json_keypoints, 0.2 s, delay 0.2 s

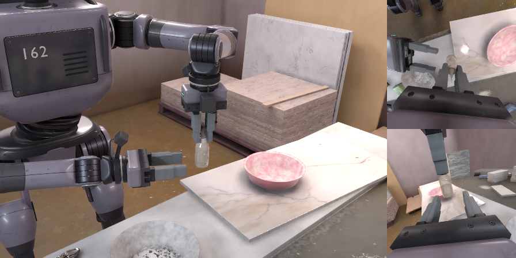R 473 160 912, 42 91 0, 91 -42 1, 54. L 486 218 977, -2 0 -100, 38 92 0, 20. Camera 1188 -315 1404, -74 53 -42, 58 81 1
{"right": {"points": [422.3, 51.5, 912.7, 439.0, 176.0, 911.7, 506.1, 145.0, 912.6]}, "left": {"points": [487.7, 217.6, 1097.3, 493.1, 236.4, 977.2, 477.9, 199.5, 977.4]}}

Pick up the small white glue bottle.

{"right": {"points": [422.0, 51.8, 913.4, 438.7, 176.2, 911.9, 505.9, 145.2, 913.1]}, "left": {"points": [489.1, 207.6, 1097.9, 491.0, 217.1, 977.9, 482.6, 198.9, 978.0]}}
